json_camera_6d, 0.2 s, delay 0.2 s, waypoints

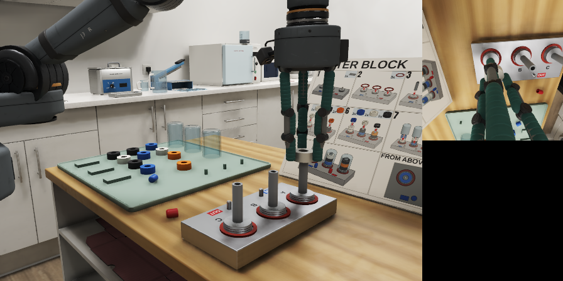R 155 17 593, 3 98 22, -15 22 -96, 33. Base. Camera 267, -2 -98 -22
{"arm": {"position": [0.155, 0.017, 0.593], "rotation": [0.988, 0.005, -0.154, -0.152, 0.221, -0.963], "gripper": 0.033}, "base": [0.000, 0.000, 0.000]}

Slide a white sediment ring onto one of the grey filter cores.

{"arm": {"position": [0.155, 0.022, 0.594], "rotation": [0.988, 0.008, -0.153, -0.151, 0.221, -0.964], "gripper": 0.029}, "base": [0.000, 0.001, 0.000]}
